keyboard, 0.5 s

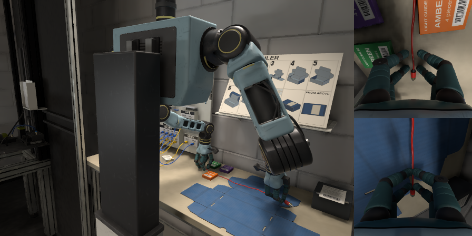R 412 476 786, 30 93 22, 76 -38 53, 0, tips 18 -7 130, 19 6 130, -19 7 130, -19 -9 131. L 157 506 1118, 0 100 0, -77 0 -64, 15, tips 19 16 131, 19 -15 131, -19 -15 131, -19 15 131. Base. Camera 520, 0 21 98, 100 -2 0

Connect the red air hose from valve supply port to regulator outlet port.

L> f3 s2 x15 thumb 0 -15 -6 index 0 21 -10 middle 0 22 -11 ring 0 -21 -11
